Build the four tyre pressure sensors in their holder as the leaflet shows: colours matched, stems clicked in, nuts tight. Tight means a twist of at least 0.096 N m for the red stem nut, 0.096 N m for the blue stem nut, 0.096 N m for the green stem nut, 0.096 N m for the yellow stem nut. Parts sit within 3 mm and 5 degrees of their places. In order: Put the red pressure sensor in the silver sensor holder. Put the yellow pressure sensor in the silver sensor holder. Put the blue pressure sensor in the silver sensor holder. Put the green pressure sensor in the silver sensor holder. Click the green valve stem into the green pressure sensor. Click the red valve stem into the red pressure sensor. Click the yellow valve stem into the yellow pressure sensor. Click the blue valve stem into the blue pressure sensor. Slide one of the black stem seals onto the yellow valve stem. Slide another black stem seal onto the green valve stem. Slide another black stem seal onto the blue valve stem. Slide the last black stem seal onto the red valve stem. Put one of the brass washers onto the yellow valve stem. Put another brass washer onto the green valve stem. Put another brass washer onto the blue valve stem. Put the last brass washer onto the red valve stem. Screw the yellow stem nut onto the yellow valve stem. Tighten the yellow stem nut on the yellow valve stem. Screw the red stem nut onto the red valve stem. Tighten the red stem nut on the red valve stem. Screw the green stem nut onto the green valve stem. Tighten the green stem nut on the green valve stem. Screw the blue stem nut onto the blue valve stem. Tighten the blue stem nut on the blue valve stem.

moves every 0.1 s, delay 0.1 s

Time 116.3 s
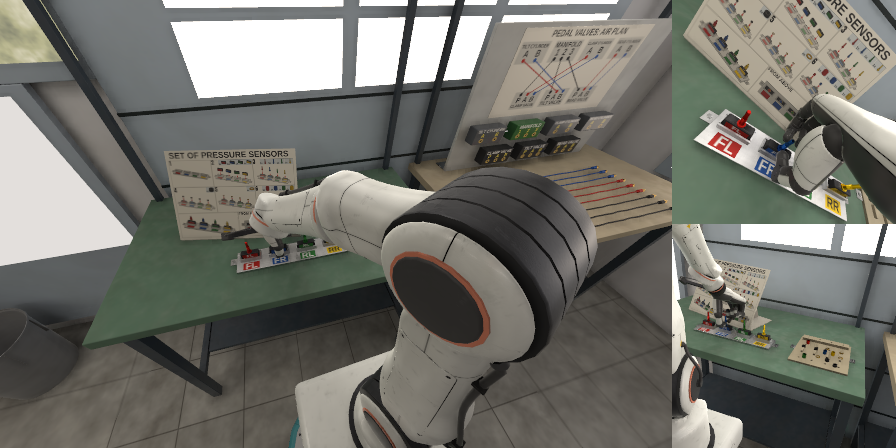C544 R456642380500600503475497597009t524545654i525588656m509563599r486557590l470555581e526527279

Rt501500500r500500503l500500503
Rm500500503
R501498500m500500503
R501489500
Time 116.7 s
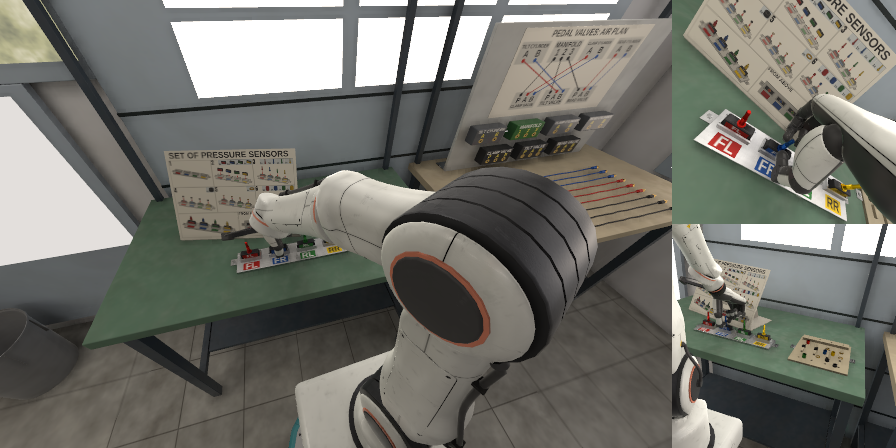C544 R457642380500600503475497597009t524545654i525589657m509563603r486557594l469555584e526527279

R502478500500501500500m500499502
R506466501500503500500
R514461504499506500500
R529467510499511500500
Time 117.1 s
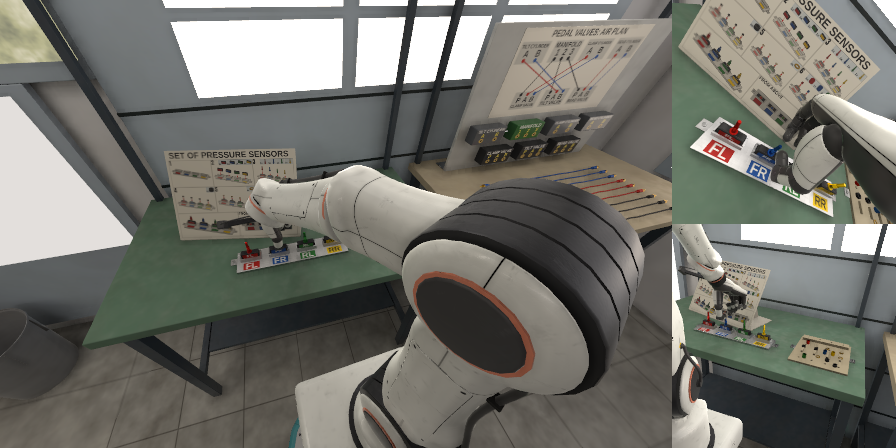C544 R459629381500600503480497598009t525545654i525589657m509562605r486557594l469555584e531527273

R543478515499516500500
R550488518499518500500
R552494518499518499500
R553499518500518499500
